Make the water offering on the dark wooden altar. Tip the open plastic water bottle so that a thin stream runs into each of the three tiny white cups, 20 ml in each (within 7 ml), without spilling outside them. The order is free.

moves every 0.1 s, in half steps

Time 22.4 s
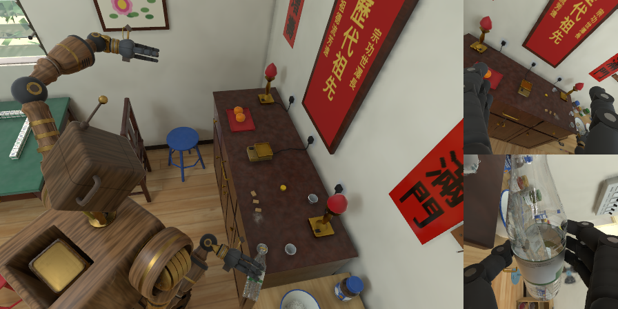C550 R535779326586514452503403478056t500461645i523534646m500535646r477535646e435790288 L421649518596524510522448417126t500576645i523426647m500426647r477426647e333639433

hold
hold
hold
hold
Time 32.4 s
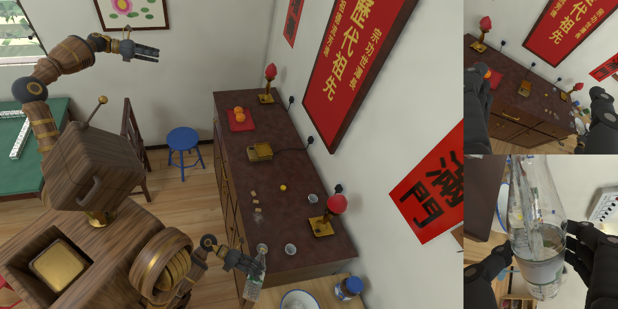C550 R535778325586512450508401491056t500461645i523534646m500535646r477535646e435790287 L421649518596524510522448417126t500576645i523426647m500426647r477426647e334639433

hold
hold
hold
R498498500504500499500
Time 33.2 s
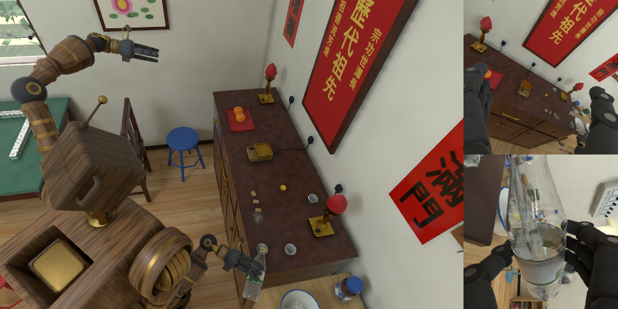C550 R535779326586513451504402482056t500461645i523534646m500535646r477535646e435790288 L421649518596524510522448417126t500576645i523426647m500426647r477426647e333639432

R500498502509500497500
hold
hold
hold
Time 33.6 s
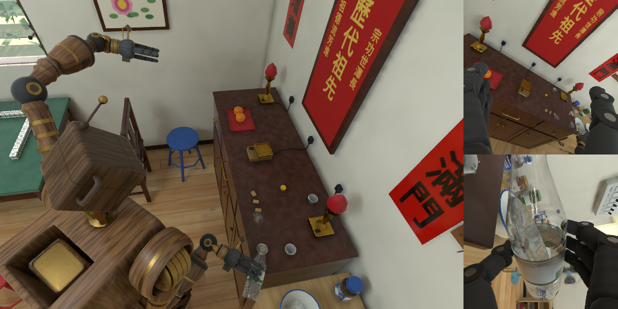C550 R535779326586514452503403478056t500461645i523534646m500535646r477535646e434790288 L421649518596524510522448417126t500576645i523426647m500426647r477426647e333639432

hold
hold
hold
hold
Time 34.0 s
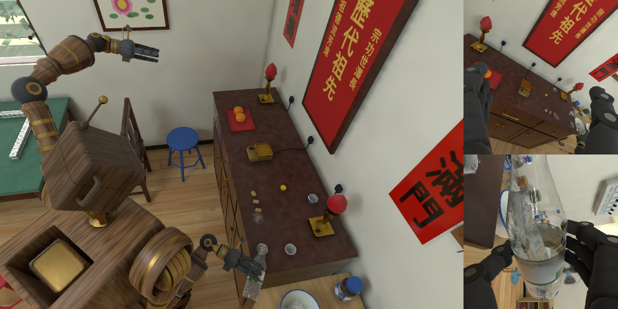C550 R535779326586514452503403478056t500461645i523534646m500535646r477535646e434790288 L421649518596524510522448417126t500576645i523426647m500426647r477426647e333639432

hold
hold
hold
hold
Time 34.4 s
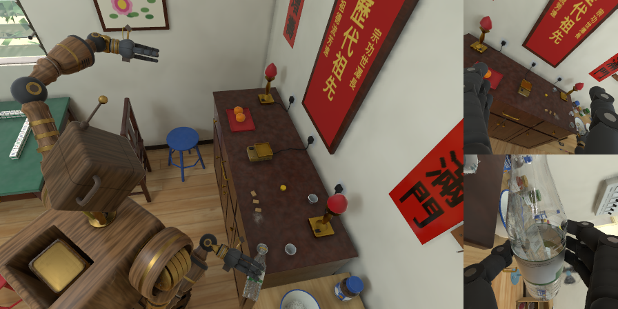C550 R535779326586514452503403478056t500461645i523534646m500535646r477535646e434790288 L421649518596524510522448417126t500576645i523426647m500426647r477426647e333639432

hold
hold
hold
L498498498
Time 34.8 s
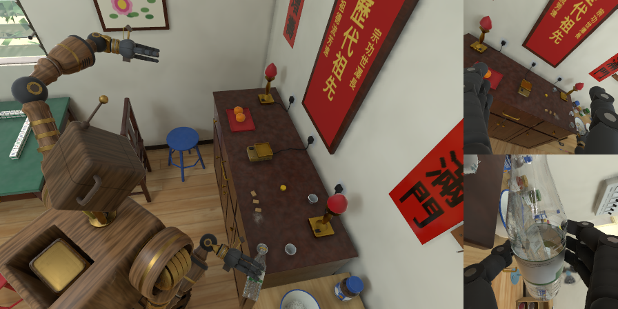C550 R535779326586514452503403478056t500461645i523534646m500535646r477535646e434790288 L421649518596524510522448417126t500576645i523426647m500426647r477426647e333639432

hold
hold
hold
hold
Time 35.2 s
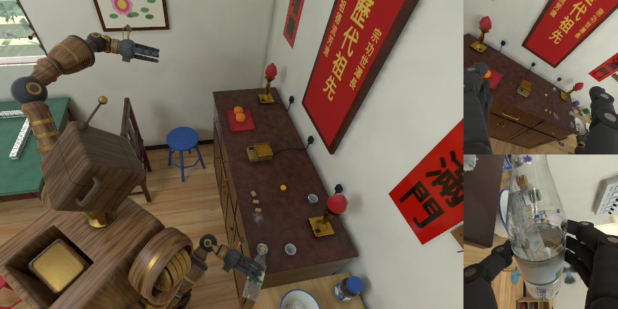C550 R535779326586514452503403478056t500461645i523534646m500535646r477535646e434790288 L421649518596524510522448417126t500576645i523426647m500426647r477426647e333639432

hold
hold
hold
R500500500
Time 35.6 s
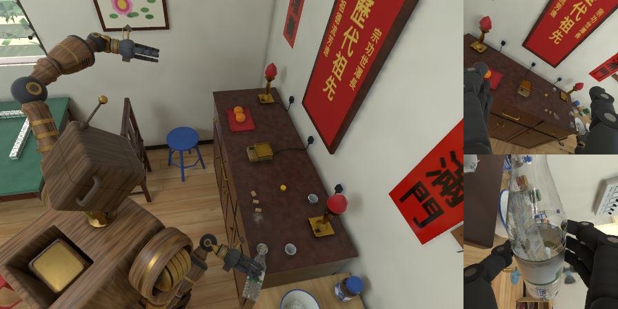C550 R535779326586514452503403478056t500461645i523534646m500535646r477535646e434790288 L421649518596524510522448417126t500576645i523426647m500426647r477426647e333639433

hold
R500498500
hold
hold
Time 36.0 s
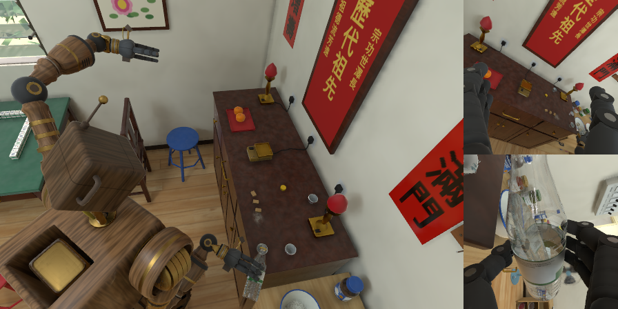C550 R535779326586514452503403478056t500461645i523534646m500535646r477535646e435790288 L421649518596524510522448417126t500576645i523426647m500426647r477426647e333639433

hold
hold
hold
hold
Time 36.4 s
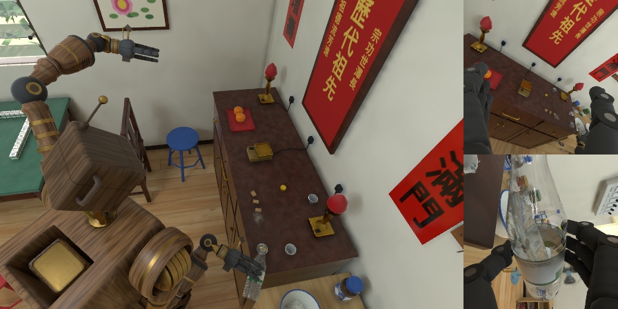C550 R535779326586514452503403478056t500461645i523534646m500535646r477535646e435790288 L421649518596524510522448417126t500576645i523426647m500426647r477426647e333639433

hold
hold
hold
R504494499
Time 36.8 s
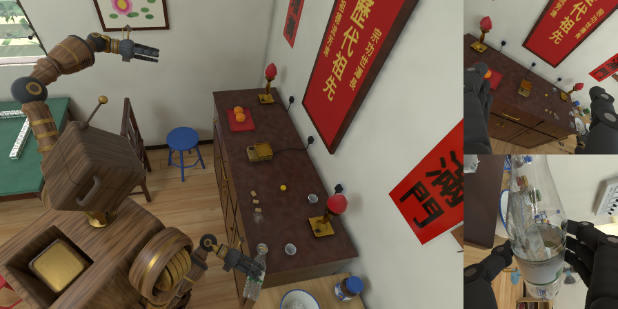C550 R535779326586514452503403478056t500461645i523534646m500535646r477535646e435790288 L421649518596524510522448417126t500576645i523426647m500426647r477426647e333639433

R512490500
R524486500500498500500
R537482498500496500500
R552480494500494500500 L500498498
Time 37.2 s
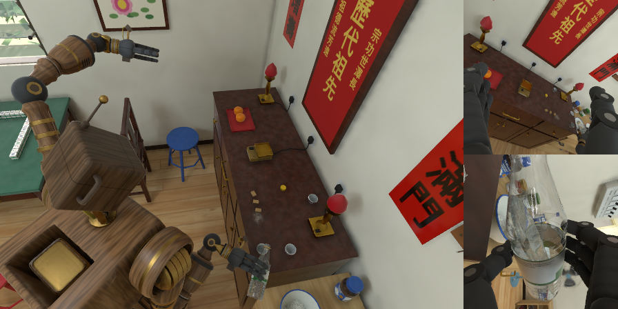C550 R541776326587514453503403478056t500461645i523534646m500535646r477535646e446791283 L421649518596524510522448417126t500576645i523426647m500426647r477426647e333639432

R564482494498494502500
R574490496498492502500 L502498498
R577498498500492502500 L502500500
R573504498500494500500
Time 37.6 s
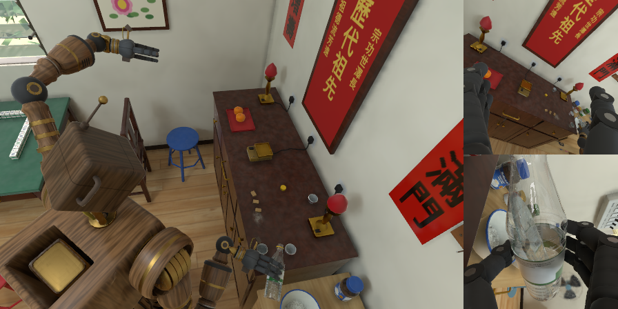C550 R557774325590514458505402479056t500461645i523534646m500535646r477535646e477784270 L421649518596524510522448417126t500576645i523426647m500426647r477426647e333639432

R565508496498494500500
R553512496498494502500 L496500499
R541514498500494502500
R526512500 L496500499
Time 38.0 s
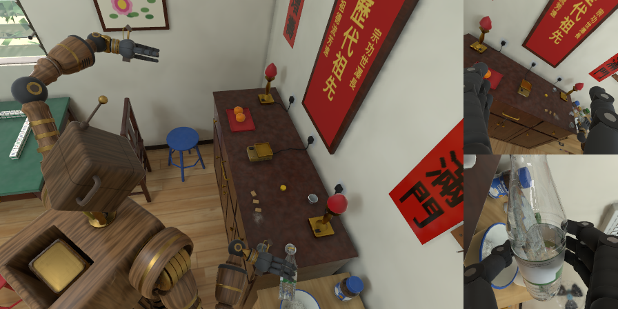C550 R570777325592514462506402480056t500461645i523534646m500535646r477535646e492775265 L421649518596524510522448417126t500576645i523426647m500426647r477426647e333639433

R514508500500498500500
R506502501
hold
hold
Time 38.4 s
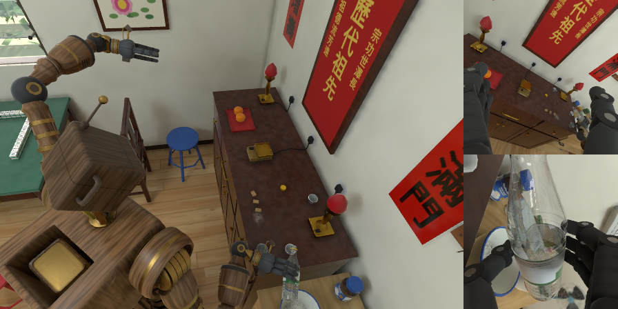C550 R572779325592514463506402479056t500461645i523534646m500535646r477535646e493774265 L421649518596524510522448417126t500576645i523426647m500426647r477426647e333639432

L500498500
hold
hold
hold
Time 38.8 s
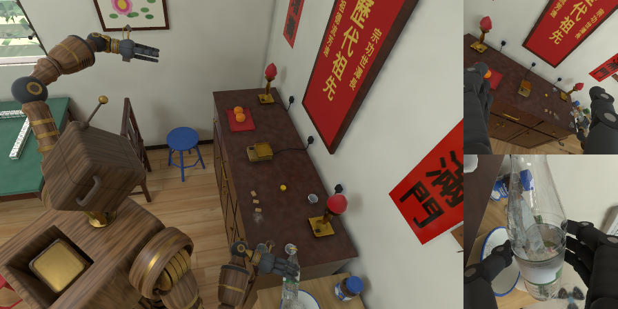C550 R572779325592514463506402479056t500461645i523534646m500535646r477535646e493774265 L421649518596524510522448417126t500576645i523426647m500426647r477426647e333639433

hold
R498498498496500501500
R498498498492500501500
R498498498489500502500
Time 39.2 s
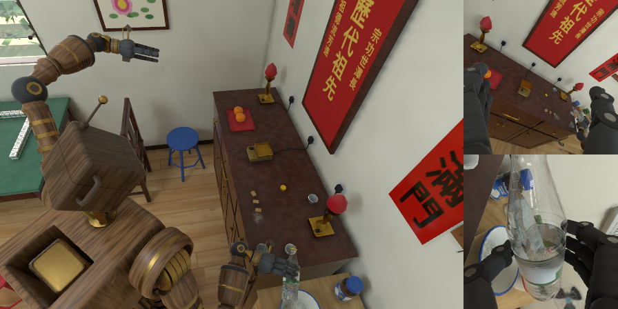C550 R572779325592513463507402482056t500461645i523534646m500535646r477535646e493774265 L421649518596524510522448417126t500576645i523426647m500426647r477426647e333639433

R498496498489500502500
R498496498489500502500
R498498498489500502500
R500496498492500501500
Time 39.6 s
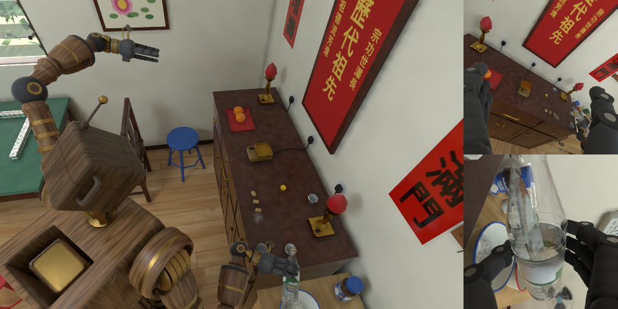C550 R571778324592512462509401490056t500461645i523534646m500535646r477535646e492775265 L421649518596524510522448417126t500576645i523426647m500426647r477426647e333639433

R500496500494500501500
hold
hold
hold
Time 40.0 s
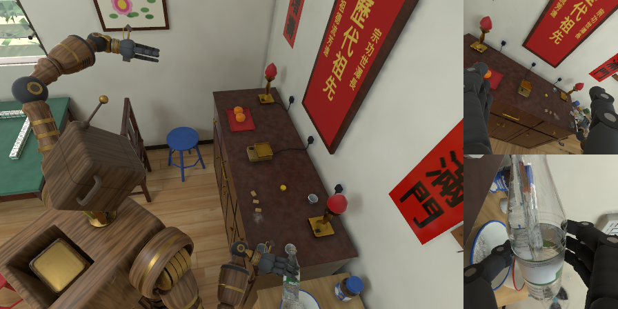C550 R572778324591511461509401493056t500461645i523534646m500535646r477535646e492775265 L422649518596524510522448417126t500576645i523426647m500426647r477426647e333639433

R498498498
L496498497
hold
hold
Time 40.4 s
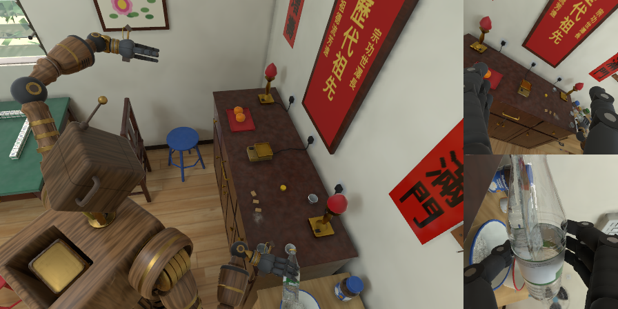C550 R571778324592511461509401493056t500461645i523534646m500535646r477535646e492775265 L421649518596524510522448417126t500576645i523426647m500426647r477426647e333639432

L498500502
R498498500
R498498500
R498498498 L500500498
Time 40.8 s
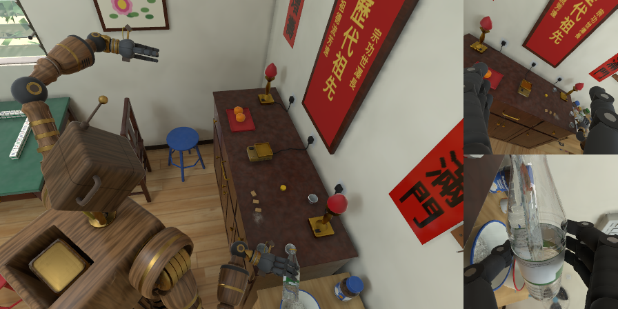C550 R572778324592511461509401493056t500461645i523534646m500535646r477535646e492775265 L421649518596524510522448417126t500576645i523426647m500426647r477426647e333639433

hold
R500498500
hold
hold
